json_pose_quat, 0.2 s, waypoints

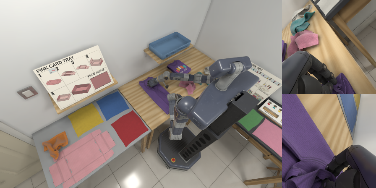R 602 18 35, 52 -11 -85, 13 99 -6, 0, tips 16 42 122, 21 57 125, 4 56 124, -13 52 121, -28 54 109. L 274 -62 29, 7 -6 -100, 4 100 -6, 0, tips 12 -48 121, 22 -53 126, 3 -57 127, -13 -49 121, -28 -51 110. Base. Camera -94 700 1225, 45 -36 -81, -60 -80 2
{"right": {"position": [0.602, 0.018, 0.035], "rotation": [0.273, 0.053, 0.960, -0.044], "gripper": 0.000, "thumb": [0.016, 0.042, 0.122], "index": [0.021, 0.057, 0.125], "middle": [0.004, 0.056, 0.124], "ring": [-0.013, 0.052, 0.121], "little": [-0.028, 0.054, 0.109]}, "left": {"position": [0.274, -0.062, 0.029], "rotation": [0.034, 0.017, 0.999, -0.030], "gripper": 0.000, "thumb": [0.012, -0.048, 0.121], "index": [0.022, -0.053, 0.126], "middle": [0.003, -0.057, 0.127], "ring": [-0.013, -0.049, 0.121], "little": [-0.028, -0.051, 0.110]}, "base": [0.000, 0.000, 0.000]}

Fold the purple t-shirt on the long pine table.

{"right": {"position": [0.602, 0.016, 0.037], "rotation": [0.271, 0.055, 0.960, -0.036], "gripper": 0.002, "thumb": [0.015, 0.037, 0.123], "index": [0.021, 0.059, 0.125], "middle": [0.004, 0.060, 0.125], "ring": [-0.013, 0.059, 0.121], "little": [-0.028, 0.060, 0.109]}, "left": {"position": [0.274, -0.062, 0.031], "rotation": [0.032, 0.017, 0.999, -0.025], "gripper": 0.008, "thumb": [0.015, -0.035, 0.125], "index": [0.021, -0.058, 0.126], "middle": [0.004, -0.058, 0.126], "ring": [-0.012, -0.057, 0.121], "little": [-0.027, -0.060, 0.110]}}
